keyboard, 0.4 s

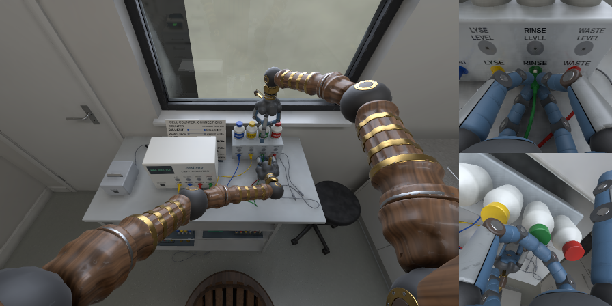R 199 687 777, 3 100 2, 97 -2 -25, 0, tips 0 -7 155, 125 0 174, 0 7 155, -124 0 174. L 203 876 676, -3 37 93, 70 -66 28, 9, tips 0 16 178, 16 -1 179, 1 -13 179, -12 0 180. Base. Head 0 50. Camera 1747, 0 77 64, 100 0 0

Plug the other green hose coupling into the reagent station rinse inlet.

R> thumb 0 -1 1 middle 0 1 1 L> a1 r1 w7 x9
